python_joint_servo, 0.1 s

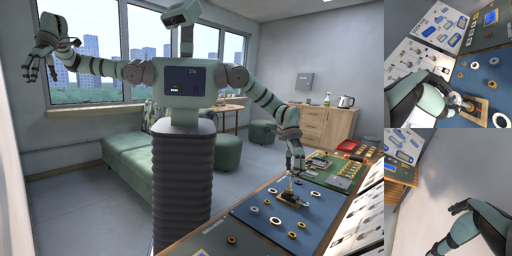R joints -22 93 47 118 117 -91 53, 357 -431 399, 0 0 -100, 100 0 0, 81, tips 13 -10 103, 18 89 104, 3 90 105. L joints -12 55 3 124 59 -79 54, 355 399 116, 0 0 -100, -99 -12 0, 25, tips 13 -19 104, 20 -57 105, 5 -57 105. Torso joints 365. Base. Camera 989 58 421, -97 -2 -25, -3 100 4
right.servo_j([-0.379, 1.627, 0.824, 2.066, 2.041, -1.586, 0.929])
right.gripper.move(0.081)
right.move_thumb(0.013, -0.010, 0.103)
right.move_index(0.018, 0.089, 0.104)
right.move_middle(0.003, 0.090, 0.105)
left.servo_j([-0.217, 0.966, 0.049, 2.170, 1.029, -1.379, 0.951])
left.gripper.move(0.025)
left.move_thumb(0.013, -0.019, 0.104)
left.move_index(0.020, -0.057, 0.105)
left.move_middle(0.005, -0.057, 0.105)
torso.move(0.365)
base.move(0.000, 0.000, 0.000)

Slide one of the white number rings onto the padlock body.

right.servo_j([-0.379, 1.627, 0.825, 2.066, 2.042, -1.587, 0.930])
left.servo_j([-0.227, 0.944, 0.033, 2.138, 0.999, -1.326, 0.906])
left.gripper.move(0.010)
left.move_thumb(0.014, -0.035, 0.100)
left.move_index(0.019, -0.051, 0.104)
left.move_middle(0.005, -0.050, 0.102)
